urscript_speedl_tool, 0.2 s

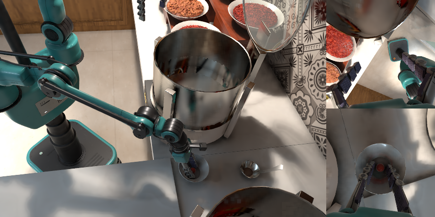R 169 946 437, 39 91 -13, -31 0 -95, 36. L -13 541 903, 0 100 0, -60 0 -80, 116. Camera 986, 4 78 62, 100 -5 0

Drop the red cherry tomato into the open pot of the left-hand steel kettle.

speedl(in_tool([0.000, 0.000, 0.000, -0.01, -0.01, 0.02]), a=5) # right
rq_move(175) # right
speedl(in_tool([0.000, 0.000, 0.000, 0.00, 0.00, 0.00]), a=5) # left
rq_move(0) # left
